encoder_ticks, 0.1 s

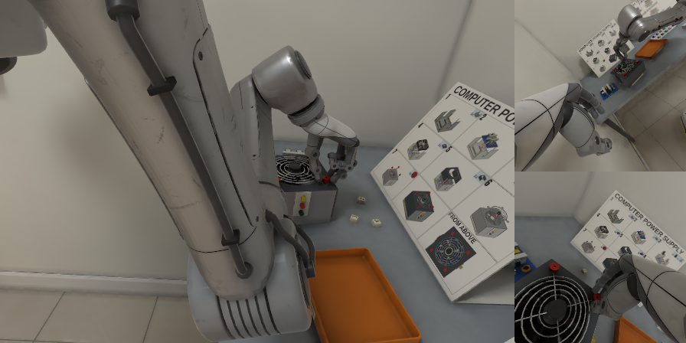R joints 11 16 -35 110 -20 -99 72, 541 -213 110, 3 -3 -100, 78 -63 5, 13, tips 16 35 134, 25 63 136, 6 64 135, -11 43 71. L joints 15 40 -4 133 65 -94 -9, 502 258 270, 0 -1 -100, -56 83 0, 49, tips 13 -18 134, 25 -84 135, 6 -84 135, -11 -84 131. Torso joints 850. Base. Camera -1 -447 438, 69 52 -50, 63 -77 7
2170,2225,1648,3298,1818,920,2873,13,16,35,134,25,63,136,6,64,135,-11,43,71,2214,2498,1999,3563,2787,981,1941,49,13,-18,134,25,-84,135,6,-84,135,-11,-84,131,850,0,0,2048

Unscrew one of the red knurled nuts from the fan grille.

2155,2280,1637,3339,1882,998,2796,11,16,39,134,25,62,135,7,64,135,-11,44,71,2214,2498,1999,3564,2787,980,1943,49,13,-18,134,25,-84,135,7,-84,135,-11,-84,131,849,0,0,2048
